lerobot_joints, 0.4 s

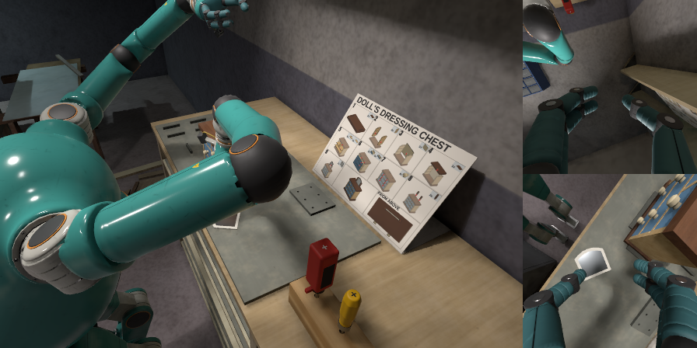R joints 139 55 -94 112 115 -62 39, 432 9 147, 1 27 -96, 75 63 18, 67, tips 0 -43 145, 12 41 147, -12 42 147. L joints 112 81 -42 90 -23 50 30, 523 109 534, 17 -98 0, 93 17 32, 34, tips 0 26 146, 12 -25 147, -12 -25 147. Torso joints 377. Base. Camera 199 -667 689, 36 71 -60, 89 -45 0
{"right_j1.pos": 139.1, "right_j2.pos": 55.3, "right_j3.pos": -94.1, "right_j4.pos": 112.0, "right_j5.pos": 115.1, "right_j6.pos": -61.9, "right_j7.pos": 39.5, "right_grip.pos": 53, "right_thumb_x.pos": 0.0, "right_thumb_y.pos": -42.8, "right_thumb_z.pos": 145.5, "right_index_x.pos": 11.5, "right_index_y.pos": 41.4, "right_index_z.pos": 146.7, "right_middle_x.pos": -11.5, "right_middle_y.pos": 41.6, "right_middle_z.pos": 146.8, "left_j1.pos": 111.9, "left_j2.pos": 80.9, "left_j3.pos": -41.5, "left_j4.pos": 89.7, "left_j5.pos": -23.5, "left_j6.pos": 49.9, "left_j7.pos": 30.5, "left_grip.pos": 27, "left_thumb_x.pos": 0.0, "left_thumb_y.pos": 26.4, "left_thumb_z.pos": 145.6, "left_index_x.pos": 11.5, "left_index_y.pos": -24.9, "left_index_z.pos": 146.8, "left_middle_x.pos": -11.5, "left_middle_y.pos": -24.8, "left_middle_z.pos": 146.6, "t1.pos": 377.4, "forward.pos": 0.0, "left.pos": 0.0, "turn_left.pos": 0.0}

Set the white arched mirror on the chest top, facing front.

{"right_j1.pos": 136.8, "right_j2.pos": 46.1, "right_j3.pos": -100.1, "right_j4.pos": 112.4, "right_j5.pos": 107.1, "right_j6.pos": -66.9, "right_j7.pos": 31.2, "right_grip.pos": 53, "right_thumb_x.pos": 0.0, "right_thumb_y.pos": -43.1, "right_thumb_z.pos": 145.5, "right_index_x.pos": 11.5, "right_index_y.pos": 41.7, "right_index_z.pos": 146.7, "right_middle_x.pos": -11.5, "right_middle_y.pos": 41.6, "right_middle_z.pos": 146.9, "left_j1.pos": 111.7, "left_j2.pos": 80.9, "left_j3.pos": -41.6, "left_j4.pos": 89.8, "left_j5.pos": -23.5, "left_j6.pos": 49.7, "left_j7.pos": 30.4, "left_grip.pos": 27, "left_thumb_x.pos": 0.0, "left_thumb_y.pos": 26.6, "left_thumb_z.pos": 145.6, "left_index_x.pos": 11.5, "left_index_y.pos": -25.9, "left_index_z.pos": 147.3, "left_middle_x.pos": -11.5, "left_middle_y.pos": -24.8, "left_middle_z.pos": 146.5, "t1.pos": 378.3, "forward.pos": 0.0, "left.pos": 0.1, "turn_left.pos": 0.0}
